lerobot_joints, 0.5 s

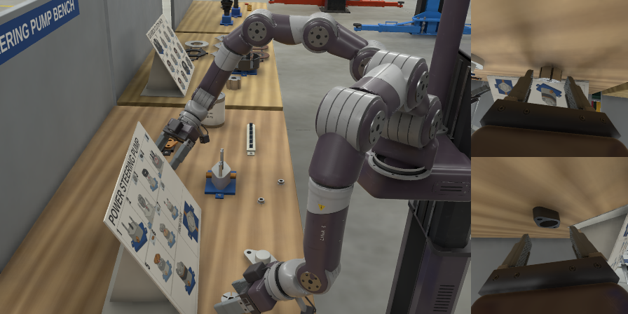R joints 10 63 14 75 -88 -42 37, 627 -133 64, 48 60 -64, -78 62 0, 77. L joints 53 48 38 92 -81 -49 3, 408 371 24, 68 -34 -65, 45 89 -1, 63. Torso joints 867. Base. Camera 392 1104 729, 2 -89 -46, -100 -3 2
{"right_j1.pos": 9.8, "right_j2.pos": 63.2, "right_j3.pos": 13.9, "right_j4.pos": 74.6, "right_j5.pos": -87.6, "right_j6.pos": -42.4, "right_j7.pos": 37.5, "right_grip.pos": 82, "left_j1.pos": 53.0, "left_j2.pos": 48.0, "left_j3.pos": 37.6, "left_j4.pos": 92.4, "left_j5.pos": -81.5, "left_j6.pos": -49.1, "left_j7.pos": 3.0, "left_grip.pos": 67, "t1.pos": 867.0, "forward.pos": 0.0, "left.pos": 0.0, "turn_left.pos": 0.0}

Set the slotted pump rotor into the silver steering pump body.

{"right_j1.pos": 9.8, "right_j2.pos": 63.2, "right_j3.pos": 13.9, "right_j4.pos": 74.5, "right_j5.pos": -87.6, "right_j6.pos": -42.4, "right_j7.pos": 37.6, "right_grip.pos": 82, "left_j1.pos": 52.9, "left_j2.pos": 48.7, "left_j3.pos": 37.3, "left_j4.pos": 91.8, "left_j5.pos": -82.1, "left_j6.pos": -49.5, "left_j7.pos": 3.3, "left_grip.pos": 24, "t1.pos": 866.9, "forward.pos": -0.1, "left.pos": 0.0, "turn_left.pos": 0.0}
